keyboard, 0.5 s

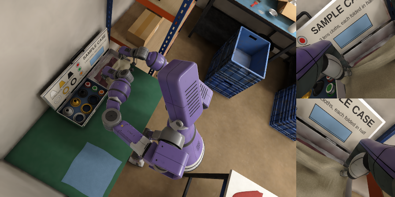R 69 1078 768, -15 98 13, -85 -20 49, 0, tips 15 38 125, 16 53 126, 6 45 63, -10 43 56. L -16 1078 607, -18 98 11, 84 21 -50, 0, tips 18 -41 124, 22 -54 127, 5 -49 124, -13 -47 121. Base. Camera 1175, 23 89 39, 97 -25 0

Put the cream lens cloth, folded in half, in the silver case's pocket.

R> a8 f3 w5 L> a8 f3 w4
